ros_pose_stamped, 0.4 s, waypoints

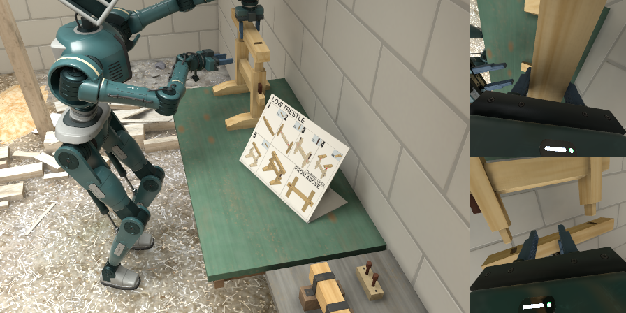R 486 281 285, 75 64 -17, -65 76 0, 41. L 570 371 356, 0 0 -100, 94 34 0, 56. Base. Camera 773 -1573 1220, -11 78 -61, 99 13 0
right_pose: {position: {x: 0.4859, y: 0.2805, z: 0.2850}, orientation: {x: -0.265, y: 0.717, z: 0.225, w: 0.604}}
right_gripper: {position: 0.0407}
left_pose: {position: {x: 0.5695, y: 0.3708, z: 0.3557}, orientation: {x: -0.575, y: -0.818, z: -0.001, w: 0.002}}
left_gripper: {position: 0.0558}
base: {forward: 0.0000, left: 0.0000, turn_left: 0.000}

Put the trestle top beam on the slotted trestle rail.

right_pose: {position: {x: 0.4884, y: 0.2859, z: 0.2854}, orientation: {x: -0.264, y: 0.711, z: 0.228, w: 0.611}}
left_pose: {position: {x: 0.5703, y: 0.3698, z: 0.3480}, orientation: {x: -0.572, y: -0.820, z: -0.003, w: 0.005}}
left_gripper: {position: 0.0458}
base: {forward: 0.0001, left: 0.0002, turn_left: 0.000}
